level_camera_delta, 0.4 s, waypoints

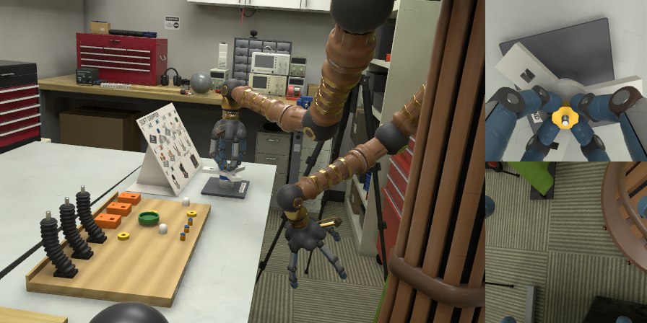R 289 691 1278, 42 85 30, -66 52 -54, 195, tips 0 -110 179, 109 0 179, 0 109 179, -109 0 179. L -24 476 1564, 0 100 0, -90 0 -43, 22, tips 0 20 178, 21 0 178, 1 -22 178, -21 -1 178. Base. Camera 1311, 2 28 96, 100 -7 0

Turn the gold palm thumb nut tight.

R500500500500500500500i500500500m500500500r500500500 L499498500500591499485t499483490i477501486m501523487r523499486 B500500500
